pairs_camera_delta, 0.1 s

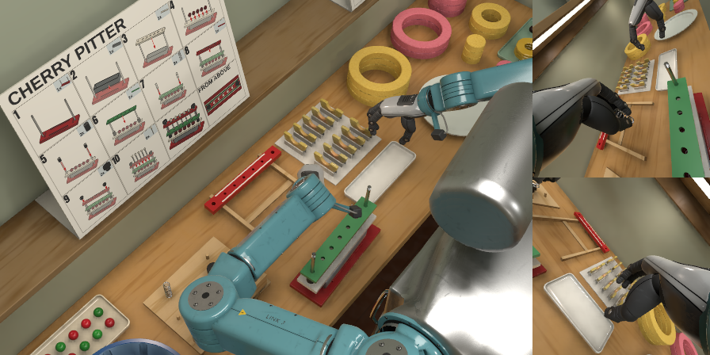R 280 -100 1590, -6 55 83, -89 -41 21, 53, tips 15 13 125, 24 80 126, 6 81 126. L 94 49 1455, 1 52 85, 1 85 -52, 5, tips 15 -36 124, 24 -55 126, 6 -57 125. Base. Camera 1383, 0 -58 -82

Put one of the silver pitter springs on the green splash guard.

R: position x=+0 y=+0 z=+0 grip=+1 thumb thumb_x=+0 thumb_y=-1 thumb_z=+0 index index_x=+0 index_y=+0 index_z=+0 middle middle_x=+0 middle_y=+0 middle_z=+0 | L: position x=+49 y=-22 z=-10 rotation rx=+0.0 ry=-0.9 rz=-1.2 grip=-5 thumb thumb_x=+2 thumb_y=-11 thumb_z=-3 index index_x=-1 index_y=+7 index_z=-2 middle middle_x=+0 middle_y=+4 middle_z=-2 | base forward=+0 left=+0 turn_left=+0.0
